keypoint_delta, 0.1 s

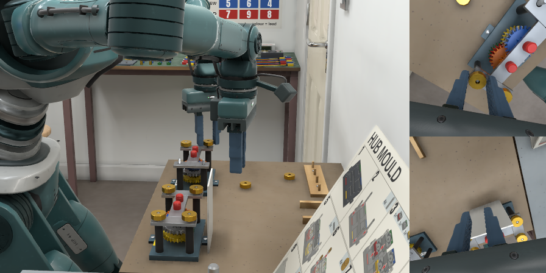R 55 335 970, 0 100 0, -23 0 -97, 21. L 5 398 1324, 0 100 -1, -95 0 -32, 28. Base. Camera 485, 0 28 96, 100 1 0

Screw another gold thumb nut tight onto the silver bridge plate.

R500500500 L500500500489500498511500503 B500500500
